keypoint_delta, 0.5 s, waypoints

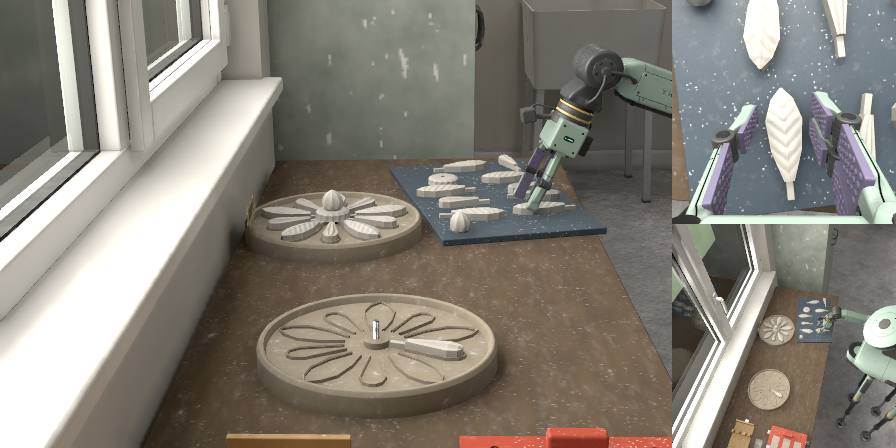R 325 541 1765, -43 90 -1, -1 0 100, 50. Base. Camera 582, -1 31 95, 100 3 0

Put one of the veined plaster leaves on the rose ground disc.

R500500500500500522500499478 B500500500
